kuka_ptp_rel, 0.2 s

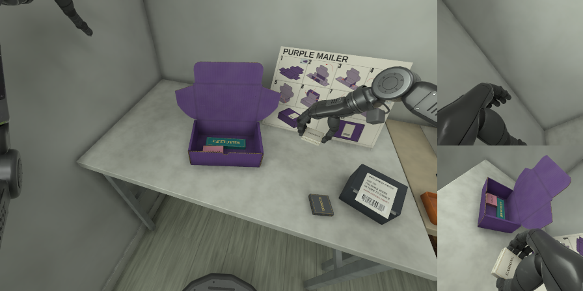R joints 89 57 -84 86 109 -61 -38, 539 -263 129, 0 0 -100, 48 88 0, 49, tips 16 12 124, 21 76 125, 4 76 125, -13 76 122, -28 73 109. L joints 72 41 -15 97 42 -76 14, 620 330 431, 64 -6 -77, -77 7 -64, 84, tips 15 3 125, 21 -96 125, 4 -96 125, -13 -96 122, -27 -95 107. Torso joints 256. Base. Head 3 44. Camera 110 4 543, 67 4 -75, 5 -100 0

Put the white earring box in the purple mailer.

R: PTP_REL {A1 1.05, A2 -5.53, A3 -0.99, A4 -0.61, A5 0.80, A6 -0.44, A7 -0.87}
R: GRIP(34.6)
L: GRIP(84.3)
